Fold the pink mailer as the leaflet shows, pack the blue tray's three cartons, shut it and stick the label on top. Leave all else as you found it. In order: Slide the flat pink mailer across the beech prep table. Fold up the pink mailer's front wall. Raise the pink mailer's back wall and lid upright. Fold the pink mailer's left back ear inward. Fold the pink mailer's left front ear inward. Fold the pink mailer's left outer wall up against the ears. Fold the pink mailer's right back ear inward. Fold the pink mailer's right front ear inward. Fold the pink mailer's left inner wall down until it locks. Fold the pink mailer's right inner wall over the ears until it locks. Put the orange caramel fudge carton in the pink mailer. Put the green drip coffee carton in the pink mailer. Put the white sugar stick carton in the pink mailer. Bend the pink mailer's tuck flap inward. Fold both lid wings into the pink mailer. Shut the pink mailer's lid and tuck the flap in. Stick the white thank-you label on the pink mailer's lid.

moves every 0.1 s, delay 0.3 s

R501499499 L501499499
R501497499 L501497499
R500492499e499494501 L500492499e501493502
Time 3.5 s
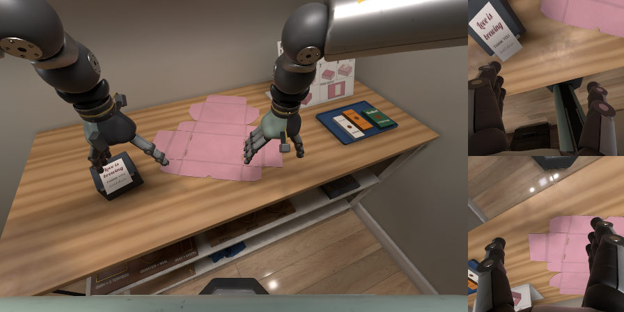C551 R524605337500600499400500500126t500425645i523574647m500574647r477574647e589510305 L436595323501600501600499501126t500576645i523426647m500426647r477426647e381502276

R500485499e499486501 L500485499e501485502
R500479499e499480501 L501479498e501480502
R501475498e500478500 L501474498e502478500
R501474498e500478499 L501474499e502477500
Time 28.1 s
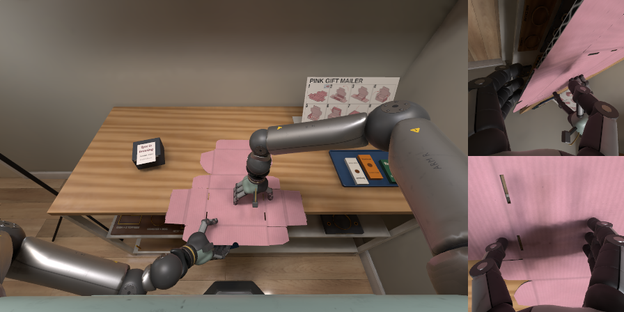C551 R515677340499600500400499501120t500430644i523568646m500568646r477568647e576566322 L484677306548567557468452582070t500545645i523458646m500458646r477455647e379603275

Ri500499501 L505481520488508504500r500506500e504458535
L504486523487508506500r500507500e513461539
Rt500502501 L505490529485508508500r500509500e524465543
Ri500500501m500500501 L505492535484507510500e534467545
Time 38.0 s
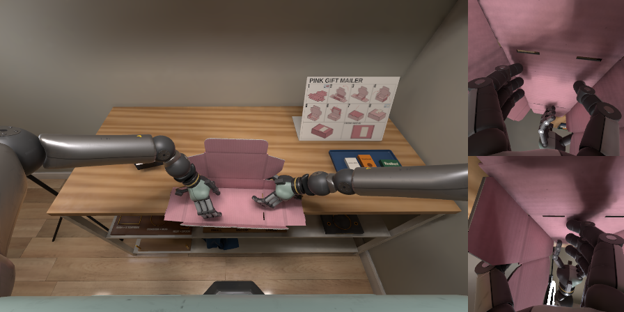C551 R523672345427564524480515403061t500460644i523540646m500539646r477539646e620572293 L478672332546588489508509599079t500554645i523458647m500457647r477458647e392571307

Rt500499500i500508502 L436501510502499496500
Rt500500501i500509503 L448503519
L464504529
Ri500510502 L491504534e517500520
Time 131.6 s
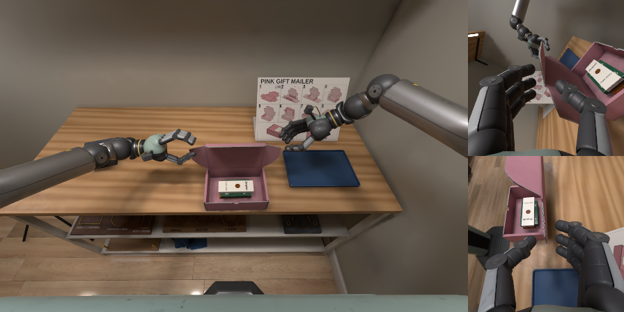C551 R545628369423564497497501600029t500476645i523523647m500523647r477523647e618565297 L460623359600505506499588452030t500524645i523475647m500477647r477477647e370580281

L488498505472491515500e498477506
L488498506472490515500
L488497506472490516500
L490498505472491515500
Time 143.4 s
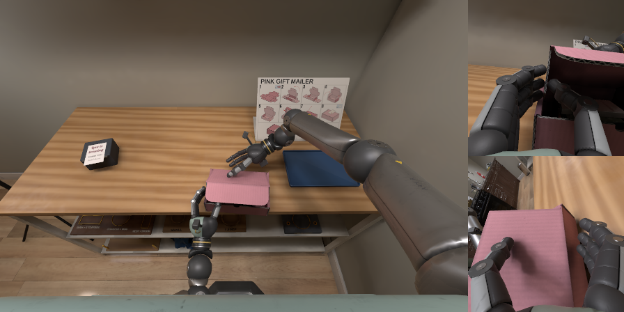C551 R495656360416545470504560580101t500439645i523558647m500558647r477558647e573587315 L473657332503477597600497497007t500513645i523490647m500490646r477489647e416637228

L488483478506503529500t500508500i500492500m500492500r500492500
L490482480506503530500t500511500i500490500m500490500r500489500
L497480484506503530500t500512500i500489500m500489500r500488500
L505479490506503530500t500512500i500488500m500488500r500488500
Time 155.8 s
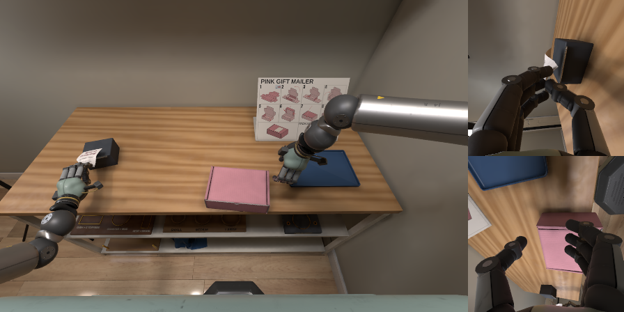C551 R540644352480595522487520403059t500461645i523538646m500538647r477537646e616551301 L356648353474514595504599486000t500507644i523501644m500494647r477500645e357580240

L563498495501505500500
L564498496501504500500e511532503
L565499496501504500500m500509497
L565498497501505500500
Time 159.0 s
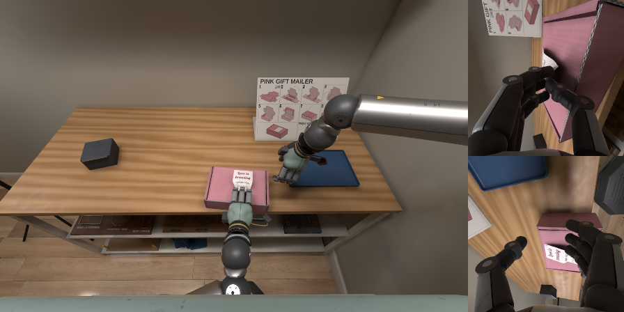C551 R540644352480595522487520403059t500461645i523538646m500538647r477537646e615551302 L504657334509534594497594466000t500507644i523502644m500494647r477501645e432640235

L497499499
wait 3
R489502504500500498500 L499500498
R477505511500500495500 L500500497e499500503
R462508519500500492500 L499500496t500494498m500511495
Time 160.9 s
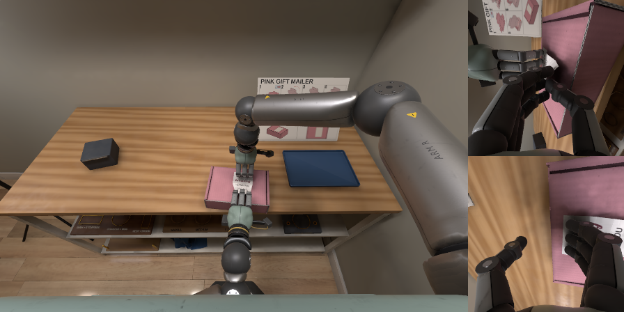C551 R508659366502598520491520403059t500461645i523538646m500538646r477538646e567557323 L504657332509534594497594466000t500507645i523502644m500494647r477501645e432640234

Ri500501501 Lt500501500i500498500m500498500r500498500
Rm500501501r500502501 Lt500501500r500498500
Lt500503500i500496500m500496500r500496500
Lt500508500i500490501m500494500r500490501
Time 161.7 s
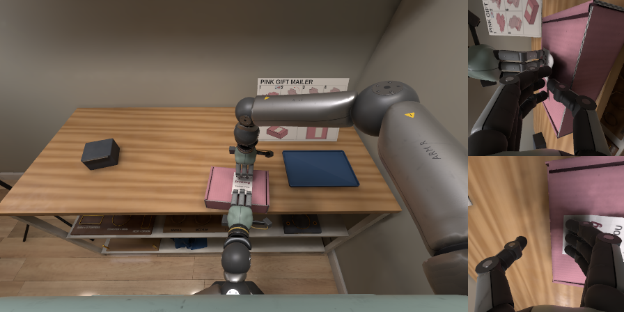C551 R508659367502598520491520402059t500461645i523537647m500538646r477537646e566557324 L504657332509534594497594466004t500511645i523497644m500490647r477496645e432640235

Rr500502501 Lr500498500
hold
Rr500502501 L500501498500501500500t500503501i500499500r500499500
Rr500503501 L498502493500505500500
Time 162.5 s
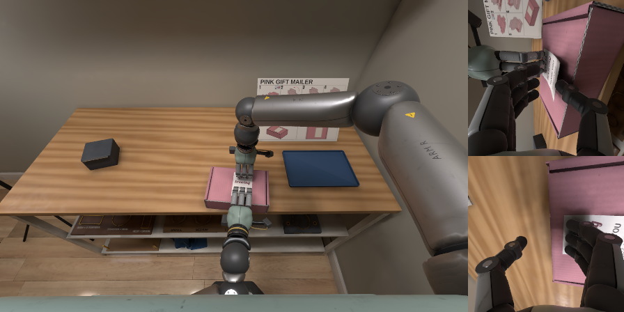C551 R507659367502598520491520402059t500461645i523538646m500538647r477538647e566557324 L504657331512534593496594467024t500524644i523482647m500482647r477482647e429640235

L473495486498522501500t500502500i500497500m500497500r500496500
R501505494 L478495493499514500500t500502500i500493500m500494500r500493500
R500505488i500499500 L483496498t500504500i500491500m500491500r500491500
R499504479 L480494502502501499500t500507500i500489500m500489500r500489500
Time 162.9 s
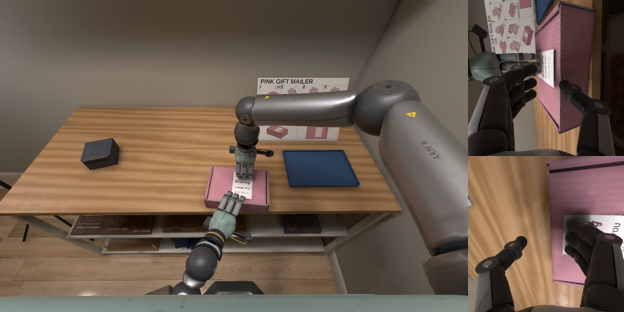C551 R508659367502598520491520402059t500461645i523539647m500538647r477538647e567557324 L497656324538536585485593467036t500531645i523478647m500478647r477478647e399631235

R499504472m500506500r500507501 L472491504503500498500t500508500i500490500m500490500r500490500
R499504469i500502500 L466490504503500498500
R498504469m500507500r500508501 L464490505504500498500
R498504469i500503501m500507501r500509501 L463490506504500498500
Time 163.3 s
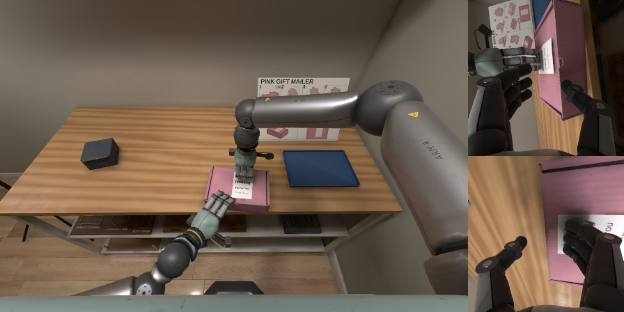C551 R507659362502598520491520403056t500461645i523537646m500535647r477535646e568557323 L488654323548536580482593469048t500534645i523469647m500469647r477469647e383619237

R499504469i500503501m500507501r500510501 L463490506504500498500
R500503474r500510501 L463489506504500498500
R501502480 L463490506504500498500
R501497488i500502500e499497500 L465490506504500498500
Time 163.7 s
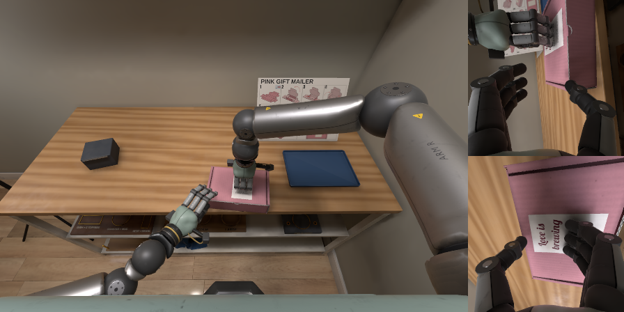C551 R506659351502598521491521403059t500461645i523537646m500537646r477535647e570558323 L473650325550530581484595474059t500540645i523462647m500463647r477462647e371607237

R502489494i500501500e498486501 L468491505503500498500
R508479498500500501500i500499500m500499500r500502500 L475493504502500498500
R518473499500500503500m500496499r500495499e524472495 L484495502502500499500
R533473499501500506500r500494499 L494496500
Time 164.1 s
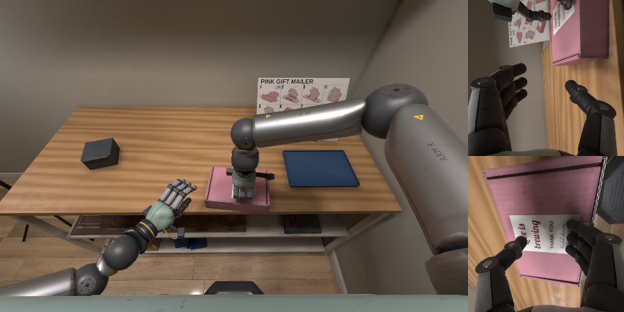C551 R506659343502598520491521403063t500461645i523539647m500541647r477542647e571559323 L457646328551524583487597480060t500540645i523462647m500463647r477462647e362593237

R547478498501500509500 L499499499
R554481498500500511500m500499500
R556481500501500511500e577504457
R554482500501500510500r500499500e569505451
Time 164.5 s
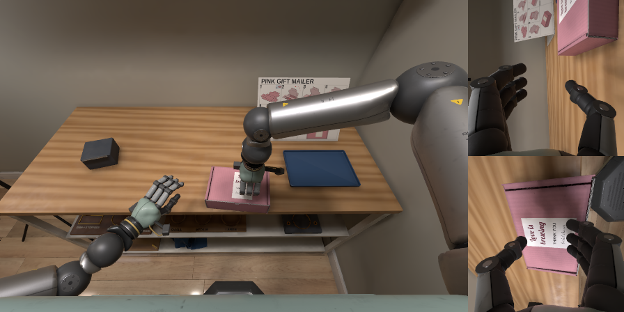C551 R514649343498598521490521403061t500461645i523538647m500539646r477540647e582548320 L449643329551521583489598482060t500540645i523462647m500463647r477462647e359585237

R553483499501500510500e562503445
R542485499501500509500e546502452
R531489499500500506500
R516495500500500503500
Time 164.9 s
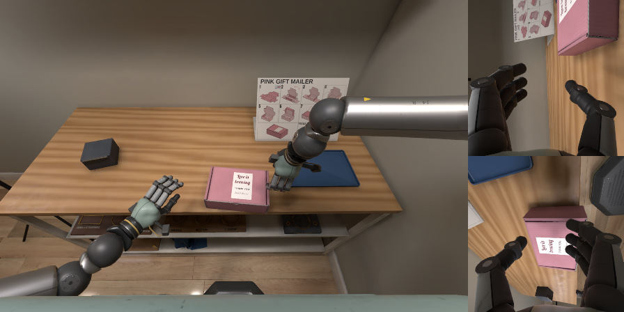C551 R536641343483596523487520403060t500461645i523538647m500538646r477539647e614548303 L448643329551521583489598482060t500540645i523462647m500463647r477462647e358585237

R505498501
hold
hold
hold
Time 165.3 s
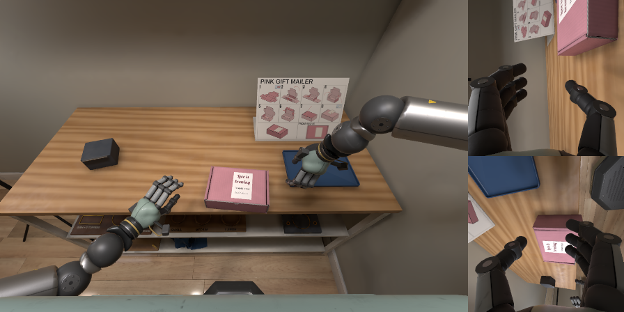C551 R549636344473594523485520403060t500461645i523538647m500538646r477538647e628549288 L448644330551521583489598482060t500540645i523462647m500463647r477462647e358586237

hold
L501499498
hold
L501500499
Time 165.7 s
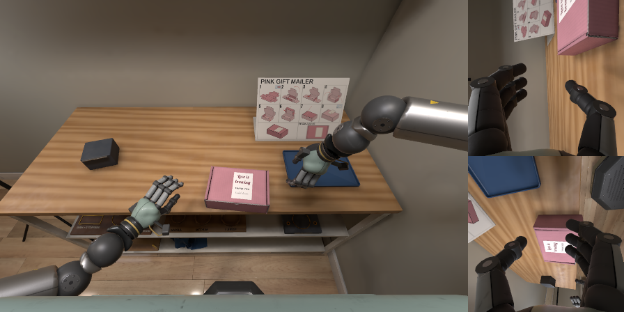C551 R550636344474594523485520403060t500461645i523538647m500538646r477538647e628549287 L448644329551521583489598482060t500540645i523462647m500463647r477462647e358586237

hold
hold
hold
hold
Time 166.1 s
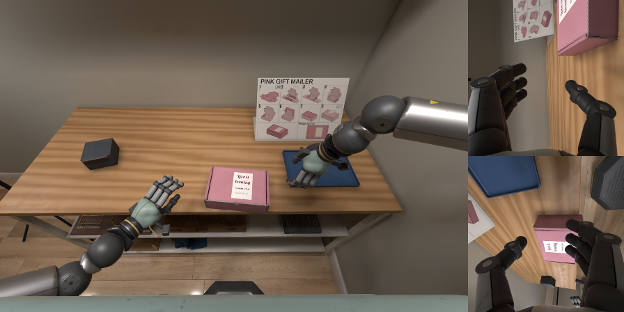C551 R550636344474594523485520403060t500461645i523538647m500538646r477538647e628549287 L449644329551521583489598482060t500540645i523462647m500463647r477462647e358586237

hold
hold
hold
hold
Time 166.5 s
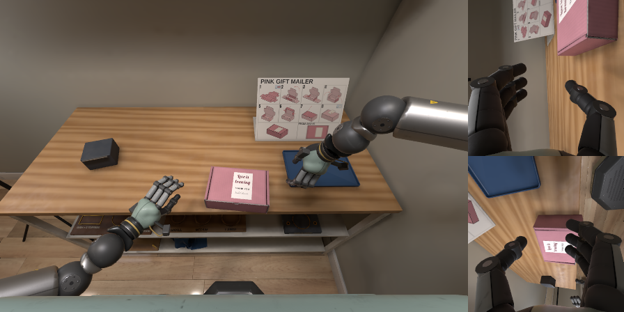C551 R550636344474594523485520403060t500461645i523538647m500538646r477538647e628549287 L449644329551521583489598482060t500540645i523462647m500463647r477462647e358586237

hold
hold
hold
hold
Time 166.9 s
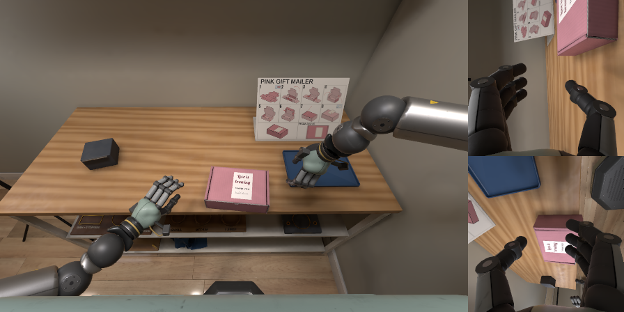C551 R550636344474594523485520403060t500461645i523538647m500538646r477538647e628549287 L449644329551521583489598482060t500540645i523462647m500463647r477462647e358586237

done
